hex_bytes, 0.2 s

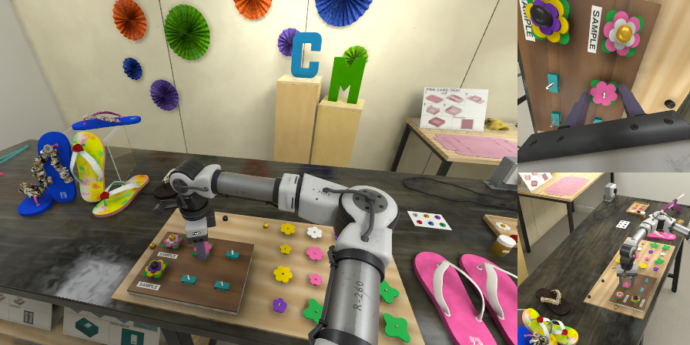R -155 503 431, 0 100 0, -23 0 97, 53. Base. Camera 554, 0 53 85, 100 0 0

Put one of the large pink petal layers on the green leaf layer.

7EE7F373F800800800791800800800
